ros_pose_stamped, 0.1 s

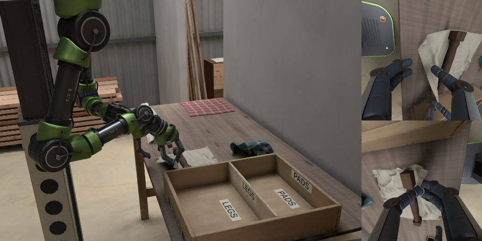R 355 -131 78, 22 3 -97, -97 3 -22, 0, tips 0 -6 145, 12 5 146, -12 5 147. L 295 7 66, 37 -5 -93, 93 2 37, 37, tips 0 28 146, 12 -27 147, -12 -27 147. Base. Camera 96 -1283 685, 23 91 -35, 96 -26 -4
right_pose: {position: {x: 0.3552, y: -0.1315, z: 0.0784}, orientation: {x: -0.693, y: 0.712, z: -0.068, w: 0.090}}
right_gripper: {position: 0.0000}
right_thumb: {thumb_x: 0.0000, thumb_y: -0.0055, thumb_z: 0.1447}
right_index: {index_x: 0.0115, index_y: 0.0053, index_z: 0.1461}
right_middle: {middle_x: -0.0115, middle_y: 0.0048, middle_z: 0.1467}
left_pose: {position: {x: 0.2948, y: 0.0066, z: 0.0656}, orientation: {x: 0.692, y: 0.697, z: 0.112, w: 0.151}}
left_gripper: {position: 0.0374}
left_thumb: {thumb_x: 0.0000, thumb_y: 0.0278, thumb_z: 0.1456}
left_index: {index_x: 0.0115, index_y: -0.0268, index_z: 0.1468}
left_middle: {middle_x: -0.0115, middle_y: -0.0265, middle_z: 0.1465}
base: {forward: 0.0000, left: 0.0000, turn_left: 0.000}

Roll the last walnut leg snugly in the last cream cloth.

right_pose: {position: {x: 0.3574, y: -0.1319, z: 0.0797}, orientation: {x: -0.694, y: 0.712, z: -0.064, w: 0.087}}
right_thumb: {thumb_x: 0.0000, thumb_y: 0.0082, thumb_z: 0.1381}
right_index: {index_x: 0.0115, index_y: -0.0052, index_z: 0.1415}
right_middle: {middle_x: -0.0115, middle_y: -0.0074, middle_z: 0.1411}
left_pose: {position: {x: 0.2914, y: 0.0068, z: 0.0633}, orientation: {x: 0.692, y: 0.696, z: 0.116, w: 0.154}}
left_gripper: {position: 0.0373}
left_thumb: {thumb_x: 0.0000, thumb_y: 0.0272, thumb_z: 0.1455}
left_index: {index_x: 0.0115, index_y: -0.0269, index_z: 0.1467}
left_middle: {middle_x: -0.0115, middle_y: -0.0267, middle_z: 0.1465}
